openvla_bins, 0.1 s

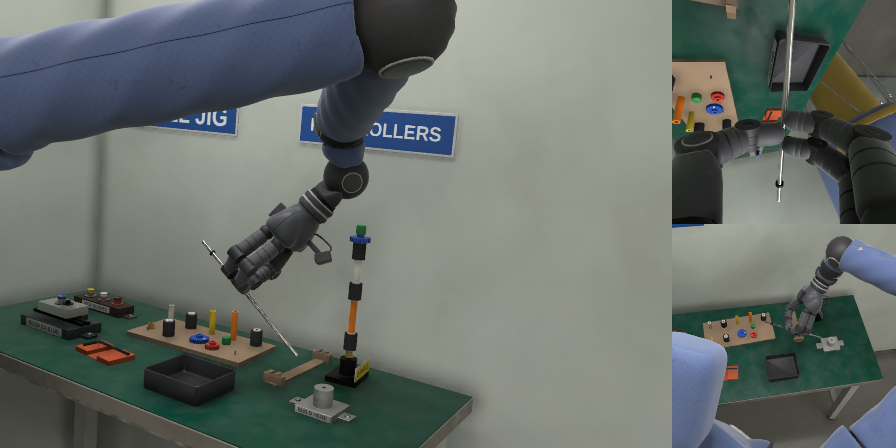R -169 105 1116, -71 70 7, -29 -20 -94, 0, tips 0 -11 158, 15 9 159, -15 9 159. Camera 441, 9 -99 -13

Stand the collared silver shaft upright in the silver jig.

129 127 127 119 138 133 0 128 128 128 128 128 128 128 128 128
